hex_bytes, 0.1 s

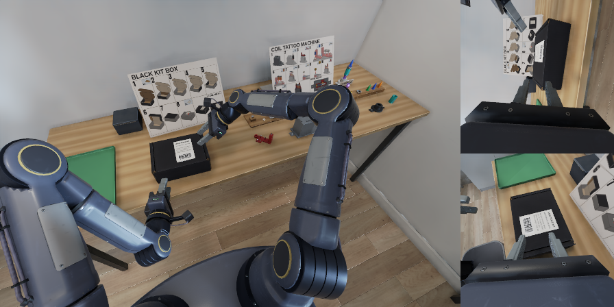R -118 591 553, -70 71 -8, -12 0 99, 48. L -221 612 343, -11 26 96, 7 97 -25, 33. Base. Camera 746, 0 78 62, 100 0 0

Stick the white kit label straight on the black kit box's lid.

7E486E70A8008008007FB800800800800800800B31800800800
